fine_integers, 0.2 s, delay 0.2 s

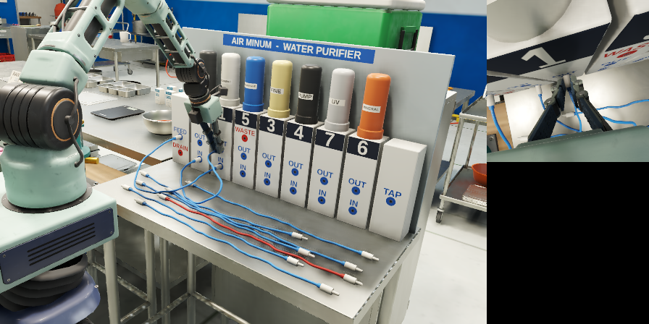R 665 140 122, 42 0 -91, 0 -100 0, 13. Base. Camera -316 -682 563, 76 55 -36, 60 -80 5
66542,13961,12177,30650,10,6837,1326,0,0,0

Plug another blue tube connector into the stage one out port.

66471,13883,12176,30624,-120,6841,2648,17,0,-1
